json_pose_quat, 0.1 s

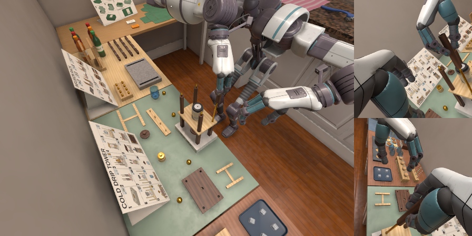R 620 284 401, -2 3 -100, 64 77 1, 9, tips 21 41 153, 34 71 155, 9 70 154. L 629 454 394, 28 -19 -94, -77 54 -34, 69, tips 21 -13 153, 29 -102 155, 5 -103 155. Base. Camera 1012 570 861, -31 -48 -82, -81 59 -4
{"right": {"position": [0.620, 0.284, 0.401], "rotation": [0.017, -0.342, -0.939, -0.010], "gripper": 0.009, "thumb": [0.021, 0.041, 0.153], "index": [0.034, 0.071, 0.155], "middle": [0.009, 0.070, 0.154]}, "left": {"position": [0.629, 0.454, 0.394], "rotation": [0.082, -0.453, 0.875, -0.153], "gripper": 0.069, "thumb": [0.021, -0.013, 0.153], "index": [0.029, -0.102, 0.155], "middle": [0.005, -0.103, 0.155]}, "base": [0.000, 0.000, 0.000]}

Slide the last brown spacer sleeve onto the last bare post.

{"right": {"position": [0.620, 0.283, 0.390], "rotation": [0.021, -0.342, -0.939, -0.013], "gripper": 0.000, "thumb": [0.022, 0.053, 0.149], "index": [0.032, 0.063, 0.152], "middle": [0.009, 0.066, 0.152]}, "left": {"position": [0.630, 0.453, 0.394], "index": [0.029, -0.103, 0.155]}}
